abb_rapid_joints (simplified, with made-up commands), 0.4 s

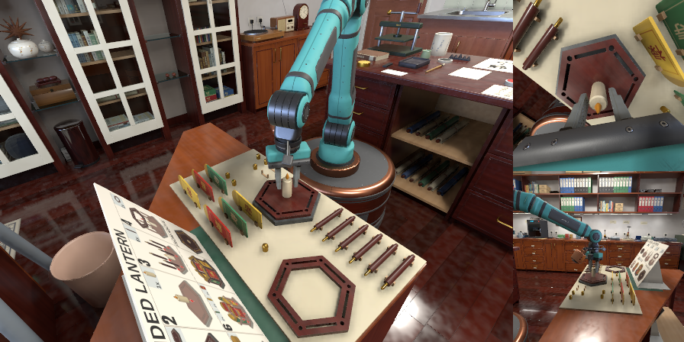R joints -12 11 105 0 64 145, 717 143 80, 0 0 -100, 74 -67 0, 38. Base. Camera 1198 474 546, -59 -55 -58, -65 76 -5
MoveAbsJ [-12.3,10.8,105.0,0.0,64.2,144.5], v10, fine, tool0;
g_MoveTo 37.8;
Set_base [0.0,0.0,0.0];

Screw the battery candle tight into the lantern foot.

MoveAbsJ [-12.4,10.9,104.9,-0.1,64.4,83.7], v10, fine, tool0;
